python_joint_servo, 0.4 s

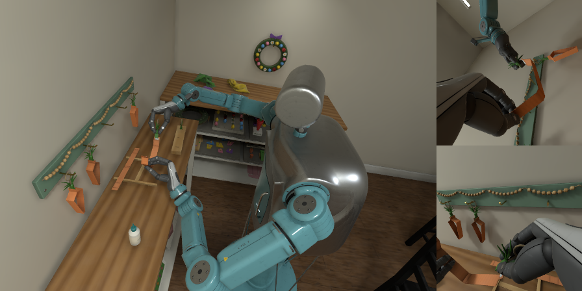R joints 66 53 -43 103 80 -52 52, 590 -167 229, 0 74 -67, 100 3 4, 2, tips 16 37 124, 21 56 125, 4 53 125. L joints 65 28 -91 101 -78 -53 72, 582 -10 179, 99 -11 4, 10 74 -66, 0, tips 16 -42 123, 21 -52 124, 4 -53 124. Torso joints 232. Base. Camera 362 623 825, -3 -79 -62, -99 -8 14
right.servo_j([1.154, 0.919, -0.750, 1.803, 1.396, -0.913, 0.908])
right.gripper.move(0.002)
right.move_thumb(0.016, 0.037, 0.124)
right.move_index(0.021, 0.056, 0.125)
right.move_middle(0.004, 0.053, 0.125)
left.servo_j([1.131, 0.486, -1.587, 1.757, -1.370, -0.933, 1.249])
left.gripper.move(0.000)
left.move_thumb(0.016, -0.042, 0.123)
left.move_index(0.021, -0.052, 0.124)
left.move_middle(0.004, -0.053, 0.124)
torso.move(0.232)
base.move(0.000, 0.000, 0.000)

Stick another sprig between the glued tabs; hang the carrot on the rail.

right.servo_j([1.134, 0.935, -0.756, 1.839, 1.327, -0.890, 0.968])
right.gripper.move(0.000)
right.move_thumb(0.016, 0.045, 0.121)
right.move_index(0.021, 0.051, 0.123)
right.move_middle(0.004, 0.052, 0.124)
left.move_thumb(0.021, -0.072, 0.106)
left.move_index(0.019, -0.030, 0.112)
left.move_middle(0.005, -0.043, 0.120)
